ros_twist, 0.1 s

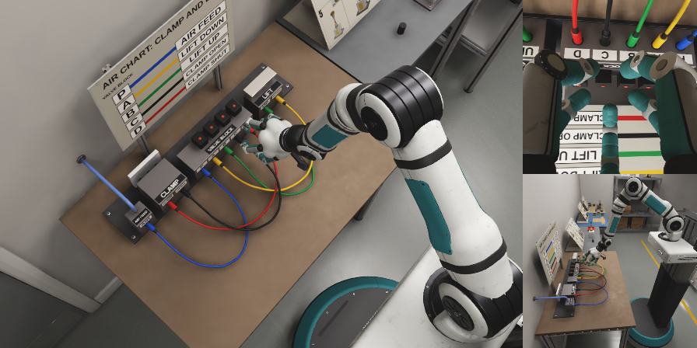R 662 -89 995, 67 6 -74, 54 65 54, 43, tips 0 -30 147, 28 -9 146, 17 24 147, -17 24 146, -28 -9 147. Base. Camera 240 367 2264, 25 -28 -93, -75 -66 0

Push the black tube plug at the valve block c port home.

twist: {linear: {x: -0.099, y: 0.002, z: 0.126}, angular: {x: 0.01, y: 0.05, z: 0.00}}
gripper: {position: 0.063}
thumb: {thumb_x: 0.000, thumb_y: -0.035, thumb_z: 0.000}
index: {index_x: 0.032, index_y: -0.014, index_z: 0.000}
middle: {middle_x: 0.020, middle_y: 0.029, middle_z: 0.000}
ring: {ring_x: -0.020, ring_y: 0.029, ring_z: 0.000}
little: {little_x: -0.030, little_y: -0.007, little_z: 0.000}
cmd_vel: {linear: {x: 0.000, y: 0.000}, angular: {z: 0.00}}
